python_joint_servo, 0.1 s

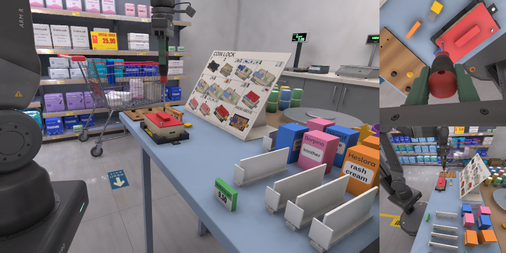R joints -51 19 74 0 87 -114, 394 313 230, 1 0 -100, -25 -97 0, 31. Torso joints 378. Base. Camera 370 -440 266, 14 93 -33, 99 -14 3
arm.servo_j([-0.898, 0.336, 1.285, -0.007, 1.516, -1.989])
arm.gripper.move(0.031)
torso.move(0.378)
base.move(0.000, 0.000, 0.000)

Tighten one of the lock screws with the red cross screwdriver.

arm.servo_j([-0.895, 0.338, 1.297, -0.003, 1.499, -1.636])
arm.gripper.move(0.000)
